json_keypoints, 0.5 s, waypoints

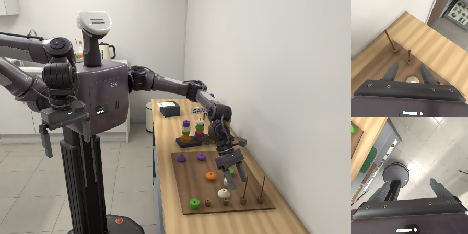R 332 -294 318, 0 0 -100, 0 -100 0, 110. L 678 178 88, 56 -10 -82, -18 -98 0, 60. Base. Camera 994 -640 702, -57 73 -38, 78 62 3
{"right": {"points": [331.9, -294.7, 437.7, 331.7, -229.4, 317.8, 331.7, -359.4, 317.6]}, "left": {"points": [610.2, 190.2, 186.9, 670.5, 138.8, 88.2, 684.7, 217.9, 88.4]}, "base": [0.0, 0.0, 0.000]}

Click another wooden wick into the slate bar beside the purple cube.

{"right": {"points": [331.7, -294.7, 437.7, 331.5, -229.6, 317.8, 331.5, -359.6, 317.6]}, "left": {"points": [643.4, 188.5, 162.3, 706.7, 153.8, 63.7, 714.8, 199.5, 63.8]}, "base": [-0.1, 0.1, 0.000]}
